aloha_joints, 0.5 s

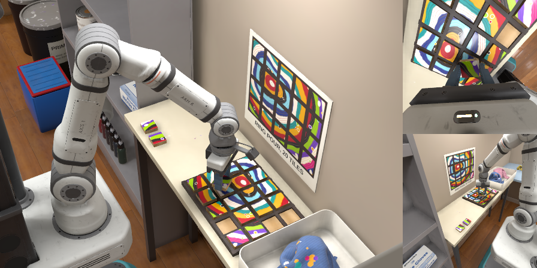R joints 22 11 125 0 44 33, 431 -147 866, 1 0 -100, -82 -57 -1, 43. Torso joints 372. Camera -172 -1079 2057, 37 64 -68, 87 -50 0
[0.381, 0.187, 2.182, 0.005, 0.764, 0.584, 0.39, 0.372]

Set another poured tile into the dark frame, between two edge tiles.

[0.650, 0.226, 2.171, -0.010, 0.738, 0.913, 0.32, 0.372]
